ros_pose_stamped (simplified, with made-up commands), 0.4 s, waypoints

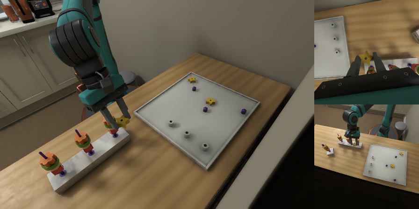R 656 -211 185, 33 7 -94, 20 -98 -1, 37. Camera 974 -306 540, -58 42 -70, 63 77 -6
pose: {position: {x: 0.6555, y: -0.2107, z: 0.1848}, orientation: {x: -0.980, y: -0.098, z: -0.173, w: 0.020}}
gripper: {position: 0.0367}

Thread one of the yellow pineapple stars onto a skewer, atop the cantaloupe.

pose: {position: {x: 0.6093, y: -0.3149, z: 0.2048}, orientation: {x: -0.984, y: -0.055, z: -0.171, w: 0.011}}
gripper: {position: 0.0351}
